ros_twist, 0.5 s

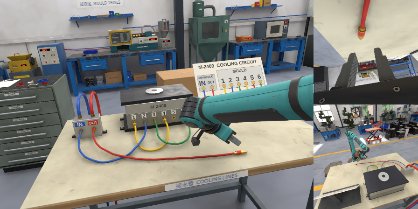R 577 17 922, 9 -74 -66, 99 12 0, 30. Camera -12 447 1344, 91 -22 -36, -27 -96 -7

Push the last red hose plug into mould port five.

twist: {linear: {x: 0.004, y: -0.043, z: -0.095}, angular: {x: 0.01, y: 0.01, z: 0.00}}
gripper: {position: 0.035}
